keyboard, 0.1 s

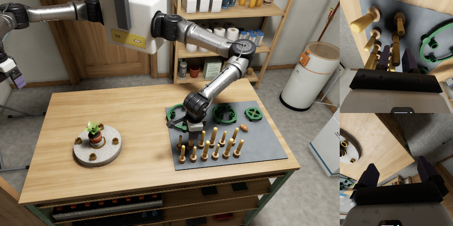R -638 601 728, 0 100 0, -92 0 40, 94. L 111 764 597, 1 100 0, -13 0 99, 32. Base. Camera 882, 2 73 68, 100 -2 0

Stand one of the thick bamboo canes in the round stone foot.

L> x30
